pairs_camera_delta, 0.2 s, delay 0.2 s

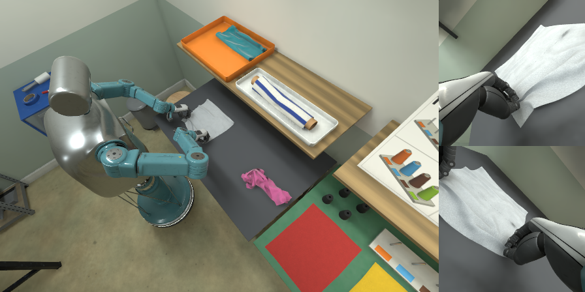R -96 -32 1264, 15 48 86, 79 -58 19, 0, tips 17 42 123, 22 55 125, 4 50 123. L -219 -193 1377, 17 46 87, -79 59 -17, 0, tips 18 -44 122, 23 -57 124, 4 -54 123. Base. Camera 1073, -13 -49 -86

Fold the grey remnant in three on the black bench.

R: position x=+0 y=+0 z=+0 thumb thumb_x=+2 thumb_y=+27 thumb_z=-14 index index_x=-2 index_y=-19 index_z=-9 middle middle_x=+0 middle_y=-4 middle_z=-3 | L: position x=+0 y=+1 z=-1 rotation rx=-0.1 ry=+0.1 rz=+0.1 thumb thumb_x=+1 thumb_y=-24 thumb_z=-12 index index_x=-3 index_y=+18 index_z=-8 middle middle_x=+0 middle_y=+5 middle_z=-3 | base forward=+0 left=+0 turn_left=+0.0
